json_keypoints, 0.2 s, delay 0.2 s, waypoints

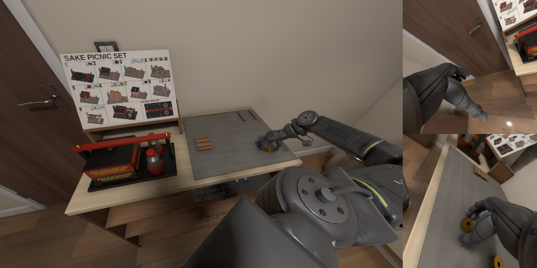R 210 -580 842, 0 0 -100, 86 51 0, 45, tips 12 11 105, 20 68 106, 5 68 106, -8 34 55, -18 33 50. L 428 341 1163, 0 0 -100, -100 0 0, 81, tips 13 10 103, 18 -89 104, 3 -90 105, -11 -90 102, -24 -88 86. Base. Head -42 43. Camera 112 -57 1331, 54 -50 -68, -67 -74 0
{"right": {"points": [210.3, -580.2, 961.9, 182.4, -596.3, 841.8, 237.8, -563.1, 841.9], "thumb": [12.5, 10.9, 104.7], "index": [19.7, 68.0, 105.7], "middle": [5.1, 68.2, 105.5], "ring": [-8.2, 33.6, 55.5], "little": [-18.1, 32.7, 50.2]}, "left": {"points": [428.0, 340.7, 1282.9, 377.5, 340.8, 1163.0, 478.1, 340.8, 1162.8], "thumb": [12.7, 10.4, 103.3], "index": [17.7, -89.0, 104.3], "middle": [3.3, -89.5, 105.2], "ring": [-10.5, -90.1, 102.1], "little": [-23.6, -87.9, 85.7]}, "base": [0.0, 0.0, 0.000], "head": [-0.739, 0.744]}

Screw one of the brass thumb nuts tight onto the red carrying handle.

{"right": {"points": [210.2, -579.8, 962.6, 187.0, -593.0, 842.6, 233.2, -566.4, 842.6], "thumb": [12.5, 15.9, 104.7], "index": [19.7, 61.0, 105.7], "middle": [5.1, 61.2, 105.5], "ring": [-9.0, 33.6, 55.6], "little": [-17.9, 32.5, 50.7]}, "left": {"points": [428.5, 341.4, 1282.7, 378.0, 341.3, 1162.8, 478.6, 341.4, 1162.6]}, "head": [-0.738, 0.744]}
